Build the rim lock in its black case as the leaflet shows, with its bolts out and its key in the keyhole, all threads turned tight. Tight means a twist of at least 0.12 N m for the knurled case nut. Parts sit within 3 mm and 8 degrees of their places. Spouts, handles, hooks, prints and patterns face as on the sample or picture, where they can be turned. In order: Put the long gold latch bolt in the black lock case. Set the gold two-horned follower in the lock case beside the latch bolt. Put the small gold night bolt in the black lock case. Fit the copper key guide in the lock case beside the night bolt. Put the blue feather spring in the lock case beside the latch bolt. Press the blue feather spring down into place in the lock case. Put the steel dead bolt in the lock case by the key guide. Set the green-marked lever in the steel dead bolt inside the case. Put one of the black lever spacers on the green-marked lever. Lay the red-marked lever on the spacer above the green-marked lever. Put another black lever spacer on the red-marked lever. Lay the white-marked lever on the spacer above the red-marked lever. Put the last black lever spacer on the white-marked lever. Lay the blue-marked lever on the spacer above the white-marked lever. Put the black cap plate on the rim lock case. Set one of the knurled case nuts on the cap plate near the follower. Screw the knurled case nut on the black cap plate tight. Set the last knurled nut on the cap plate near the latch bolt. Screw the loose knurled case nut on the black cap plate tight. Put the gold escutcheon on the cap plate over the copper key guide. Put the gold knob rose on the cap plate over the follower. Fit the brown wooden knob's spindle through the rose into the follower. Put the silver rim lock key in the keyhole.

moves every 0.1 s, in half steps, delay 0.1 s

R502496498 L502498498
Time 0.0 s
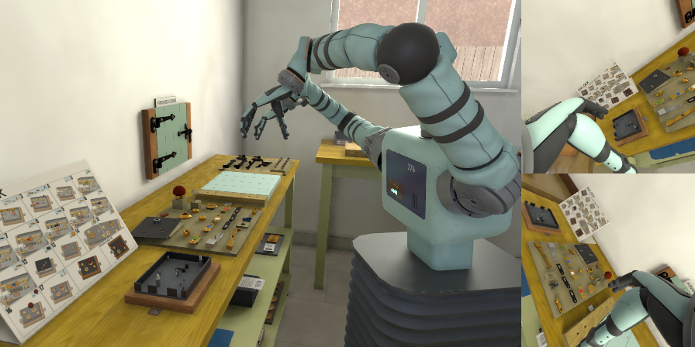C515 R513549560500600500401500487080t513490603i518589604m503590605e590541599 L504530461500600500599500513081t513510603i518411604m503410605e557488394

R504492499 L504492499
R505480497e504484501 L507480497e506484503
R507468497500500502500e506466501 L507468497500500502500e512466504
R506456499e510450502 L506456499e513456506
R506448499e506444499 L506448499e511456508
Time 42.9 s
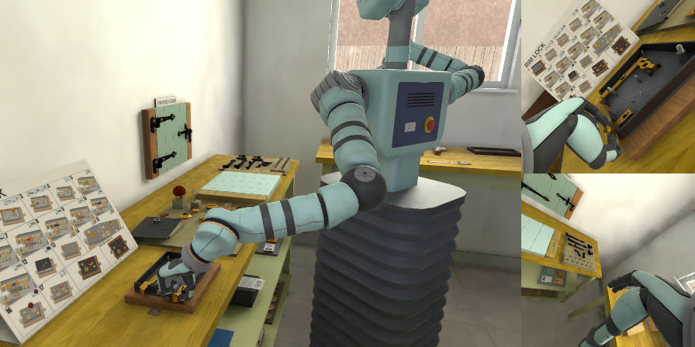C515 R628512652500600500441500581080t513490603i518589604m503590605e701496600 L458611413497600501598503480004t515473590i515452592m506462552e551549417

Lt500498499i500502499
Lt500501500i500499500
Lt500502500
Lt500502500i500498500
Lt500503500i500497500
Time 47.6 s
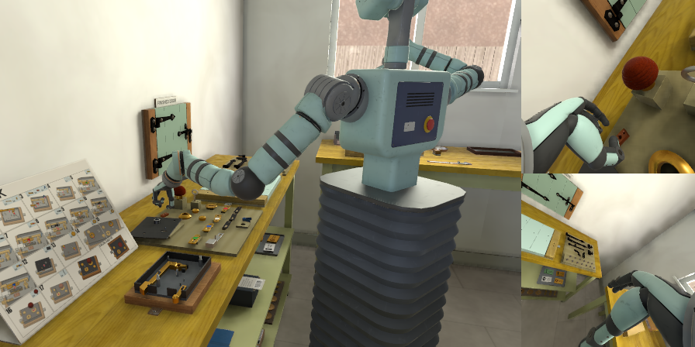C515 R628512653500600499441501581080t513490603i518589604m503590605e701496600 L422609539500600499588500452012t515478590i514443592m506464562e495566475

hold
hold
hold
L500512498
L500526498502500500500
L500530498
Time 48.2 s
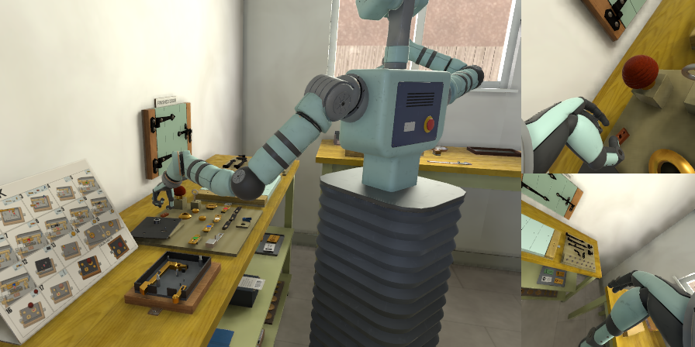C515 R628512653500600499441500581080t513490603i518589604m503590605e701496600 L422610539500600499588500452012t515478590i514443592m506464562e495566475

L502526498
L502514498
hold
hold
Lt500497500i500503500
Lt500495500i501505500
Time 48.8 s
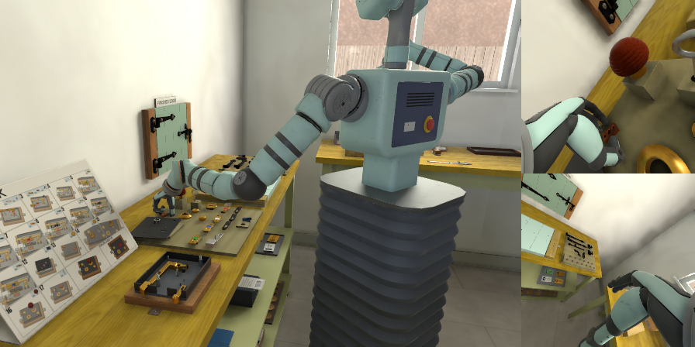C515 R628512653500600499441501581080t513490603i518589604m503590605e701496600 L423616539500600500588500452012t515478590i514443592m506464562e496567476

Li501506500
Li501506500
Li500505500
Lt500503500i500501500
Lt500500499i500503498m500500499
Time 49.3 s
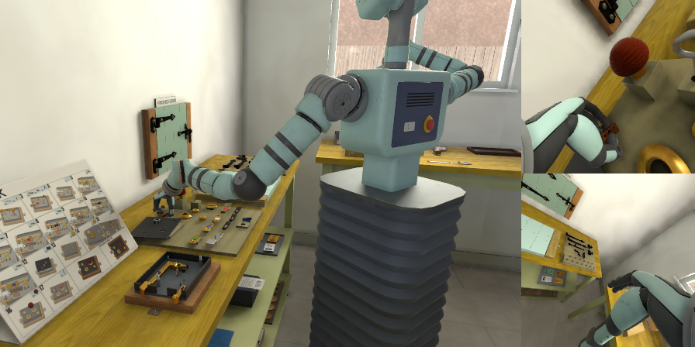C515 R628512653500600499441501581080t513490603i518589604m503590605e701496600 L422616539500600500588500452004t515474591i515450592m506464562e496567476

Lt500496497i501505496m500500497
Lt500493497i501506496
Lm500500497
Lt501493497i501507497m500500497
hold
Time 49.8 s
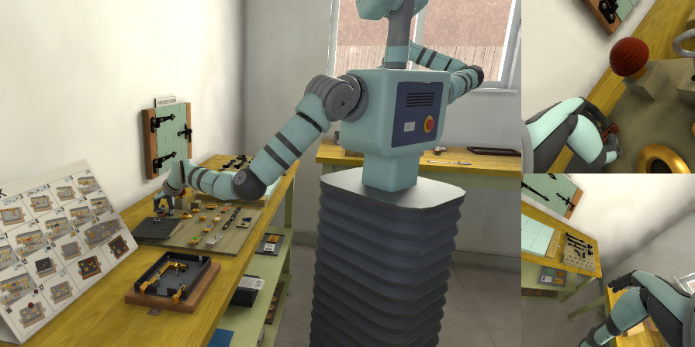C515 R628512653500600499441501581080t513490603i518589604m503590605e701496600 L422616539500600500588500452004t514474590i515451591m506464559e496567476

Lt501492497m500500497
L500496498
L500488498
L503476494m500500497
L508466475
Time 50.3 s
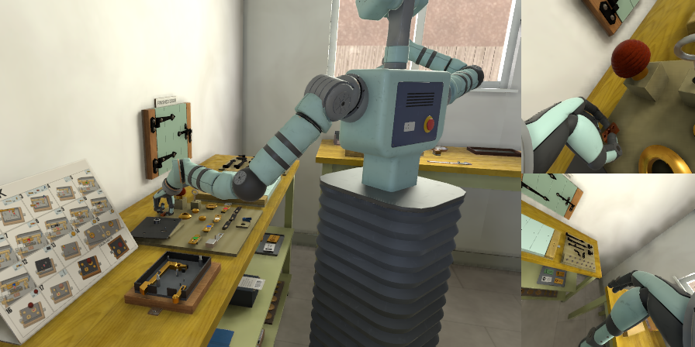C515 R628512653500600499441501581080t513490603i518589604m503590605e701496600 L422615539500600500588500452003t515473590i515451592m506464556e496567476

L517462450498498498500
L525464425498496498500
L532470406498494498500m500499499
L535478398499494496500
L534482394499492494500e542492420
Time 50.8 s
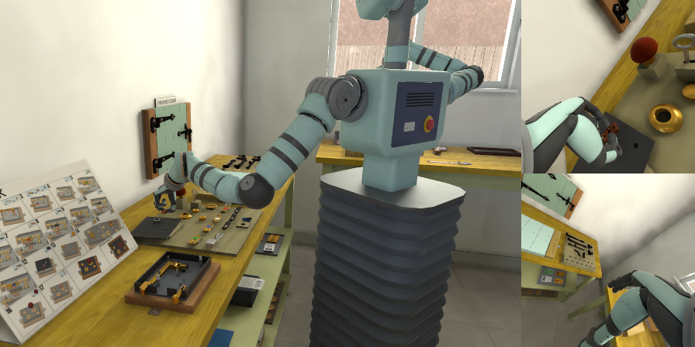C515 R628512653500600499441501581080t513490603i518589604m503590605e701496600 L428607524501600499589499455004t515473590i515451592m506464553e500566461

L534486394497492493500
L534488394497492495500
L534490396497490493500
L536494396497490493500
L536496395497492493500
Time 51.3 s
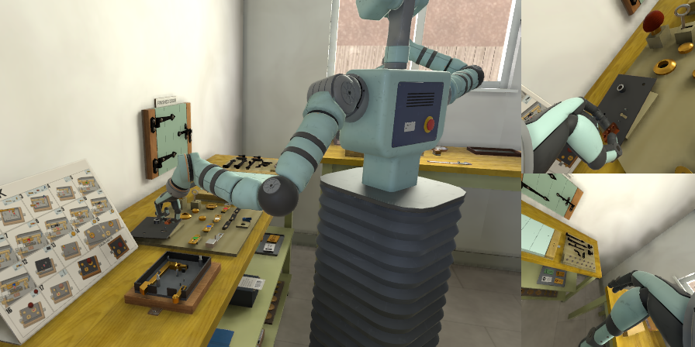C515 R628512652500600499441500581080t513490603i518589604m503590605e701496600 L438603492506600498593493463004t515473590i515451592m506463553e512562439

L534496394497490493500
L534496396497490493500
L534498396497492493500e556476457
L534500396499492496500e557476463
L533502398499492496500e555472465
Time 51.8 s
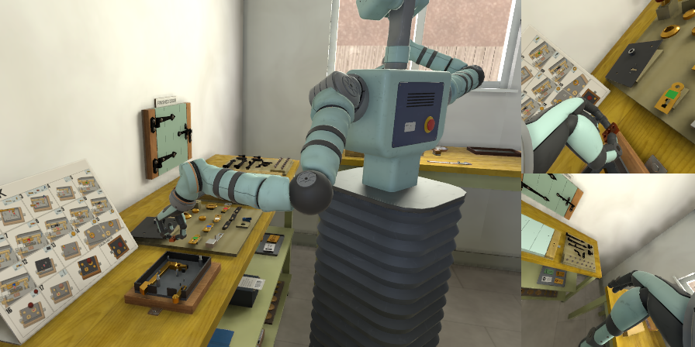C515 R628512652500600499441500581080t513490603i518589604m503590605e701496600 L447603463512599497595488470004t515473590i515451592m506463553e527554424

L533504398497492495500e550472470
L533508398497492495500e547476475
L532510406499494496500e541482483
L526514417499496496500
L518518444
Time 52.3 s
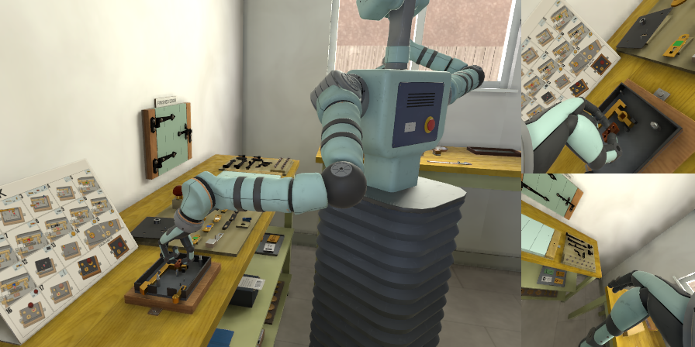C515 R628512652500600499441500581080t513490603i518589604m503590605e701496600 L457606435516599497596484477004t515473590i515451592m506463553e541547416

L509520471498498500500
L504512490
L500502500
hold
hold
hold
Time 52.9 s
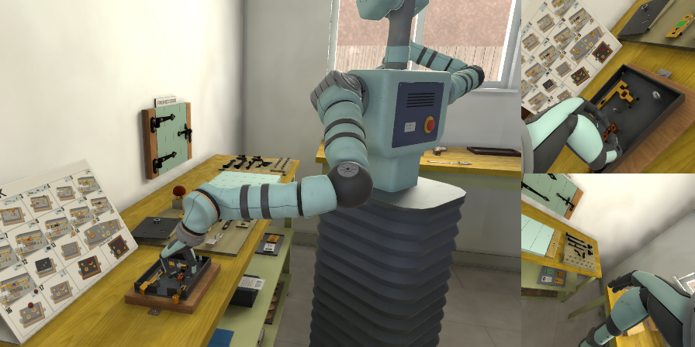C515 R628512652500600500441500581080t513490603i518589604m503590605e701496600 L459609429516599496596483478004t515473590i515451592m506463553e544547416

hold
L500498502
L497498504
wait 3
L500500500500504500500
L500502500500508502500
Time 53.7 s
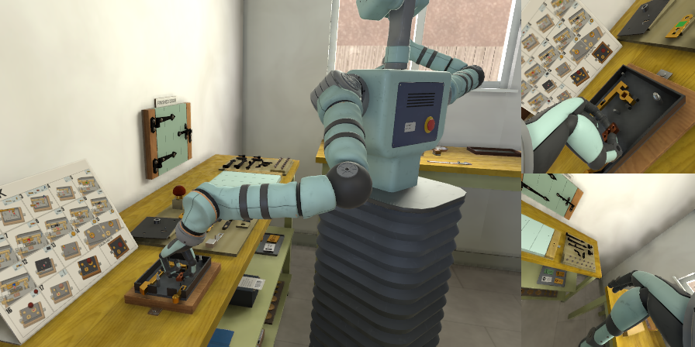C515 R628512652500600500441500581080t513490603i518589604m503590605e701496600 L458609430516599496596483478004t515473590i515451592m506463553e544547416

L500504500
L500506502502502500500
hold
hold
hold
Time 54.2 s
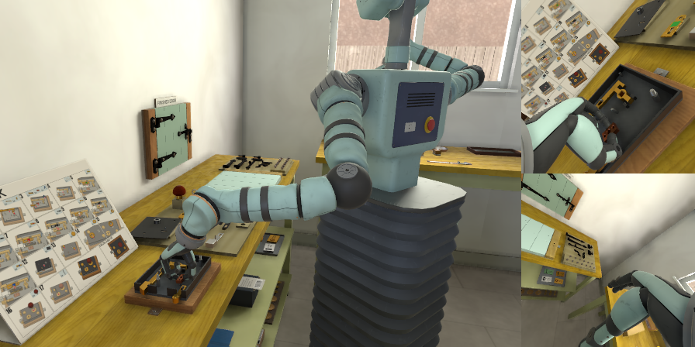C515 R628512652500600500441500581080t513490603i518589604m503590605e701496600 L458610430515599496595484474004t514473590i515451592m506463553e544548416

Lt501497499i501504498
Lt501500500i500501500
Lt500501500i500499500
Lt500502500i500498500
Lt500503500i500497500
hold
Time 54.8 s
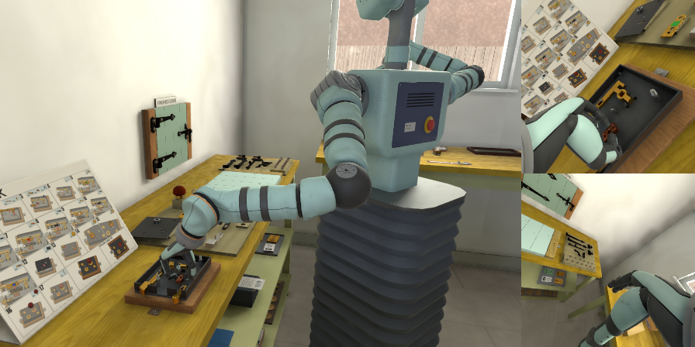C515 R628512652500600499441500581080t513490603i518589604m503590605e701496600 L458610430516599496595484474005t514474590i515450592m506463553e543548416

Lt500504500i500498499
Lt500505501
hold
Lt500505501
hold
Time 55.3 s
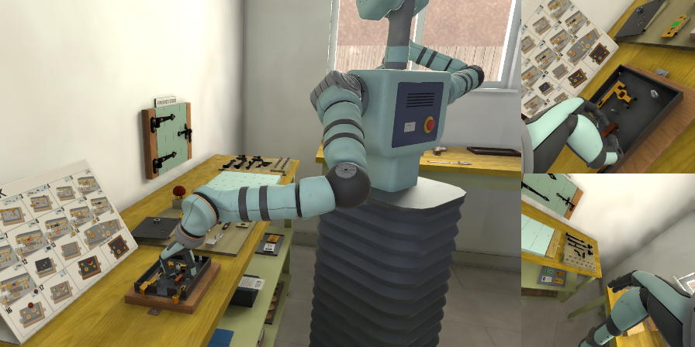C515 R628512652500600499441500581080t513490603i518589604m503590605e701496600 L458610430516599496595484474009t514477590i515447591m506463553e543548416

hold
hold
L500490500500498502500t499511502i498491500m500501504
L500480500498492502500t499513502m500501506
L498480500493478503500t499507501i499492500m500501507
L498486502491462507500t500499499m499500505
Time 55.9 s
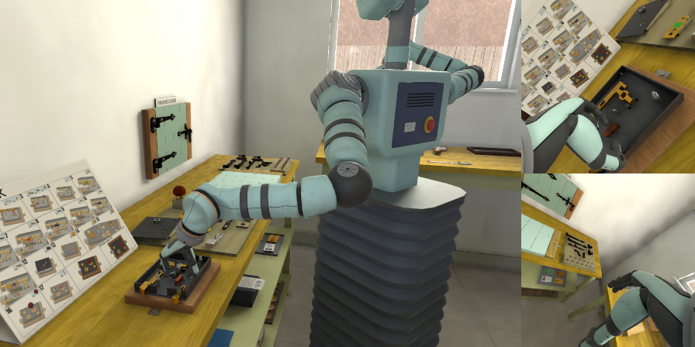C515 R628512652500600500441500581080t513490603i518589604m503590605e701496600 L458608430515599496596484477021t514486591i514441591m506464556e544547415

L499490504489452506500t500495499m499500504e513532520
L499492504487448504500
L497492504485448504500
L495492503484448501500
L496492501484446499500
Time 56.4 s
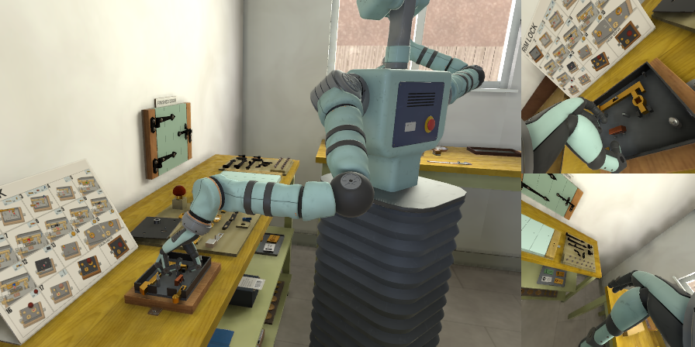C515 R628512652500600500441500581080t513490603i518589604m503590605e701496600 L458606430514599491597488521021t513484590i514438591m505464562e546554420

L498494502484446499500
L498496502484446497500
L496498501485446493500
L495500503485448491500
L495504503485448491500
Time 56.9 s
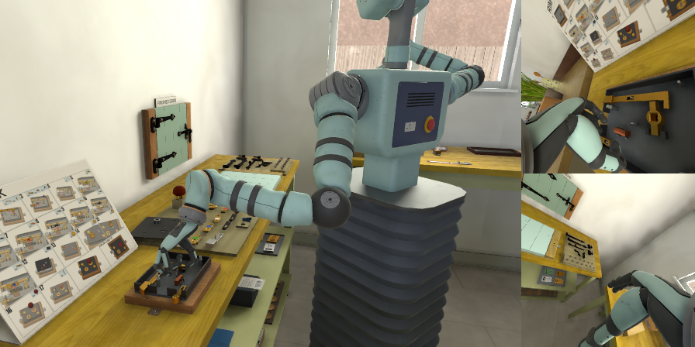C515 R628512652500600500441500581080t513490603i518589604m503590605e701496600 L458605430522597486573494568020t513484590i514438591m505464562e537566432

L498506502487452492500
L498506502489458490500
L498506500493470493500
L498506500497482495500
L500504500498492498500
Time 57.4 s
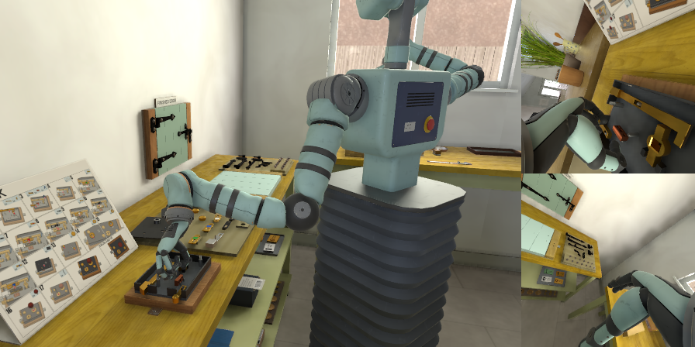C515 R628512652500600499441500581080t513490603i518589604m503590605e701496600 L457606430533593487541498591020t513484590i514438591m505464562e525575450

hold
hold
hold
hold
hold
L500506498500496500500
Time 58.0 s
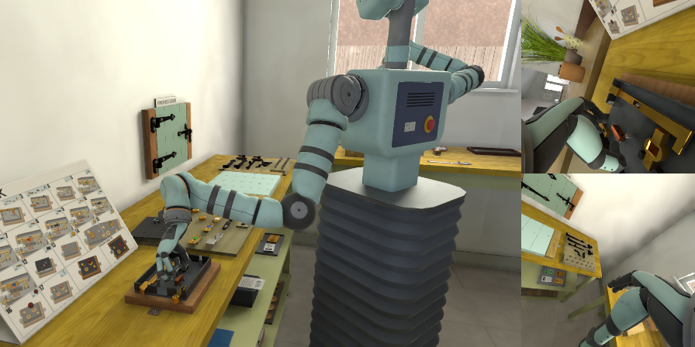C515 R628512652500600499441500581080t513490603i518589604m503590605e701496600 L457607430535593488536498593020t513484590i514438591m505464562e524575451

L502512498500494500500
L502514498
L500514500
hold
hold
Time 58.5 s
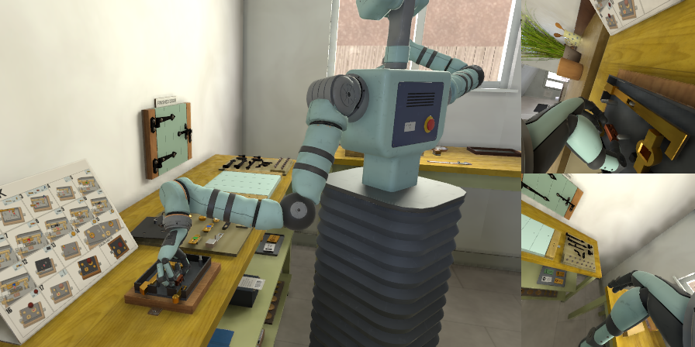C515 R628512652500600499441500581080t513490603i518589604m503590605e701496600 L458611430535593489534498594020t513484590i514438591m505464562e524575452

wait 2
Lt500499500i500503500
Lt500497500i500505500
Lt501497500
Lt501496500i501505500
Li501505500
